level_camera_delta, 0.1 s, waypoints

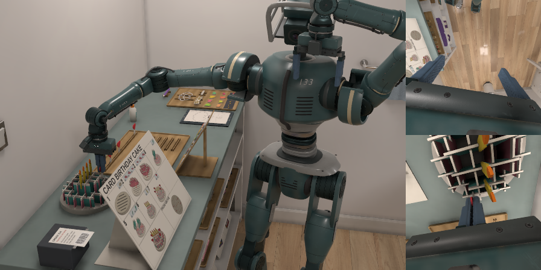R -382 905 1682, -1 100 2, -98 -1 20, 3. L 314 461 1382, 0 100 0, 85 0 -53, 110. Base. Camera 1001, 0 42 91, 100 1 0

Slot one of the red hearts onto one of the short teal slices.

R498504497500500499497 L499500500 B500500500
